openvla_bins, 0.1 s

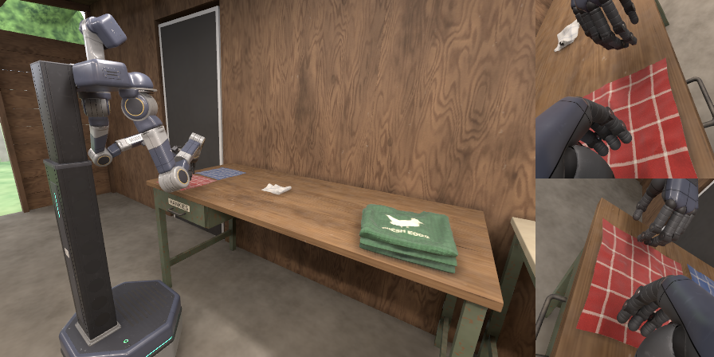R -437 -9 1379, -3 96 26, -60 -22 77, 42, tips 15 19 124, 21 75 125, 4 75 125, -13 76 122, -28 78 110. L -600 -50 1531, -2 97 26, -94 -11 33, 46, tips 15 -17 124, 21 -77 125, 4 -79 125, -12 -79 122, -27 -80 109. Base. Camera 1243, 2 -96 -26

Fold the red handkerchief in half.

120 130 135 127 118 125 111 128 128 128 128 128 128 128 128 128 128 128 128 128 128 128 123 131 128 128 140 130 111 128 126 128 128 129 128 128 127 128 128 128 128 128 128 128 128 128 128
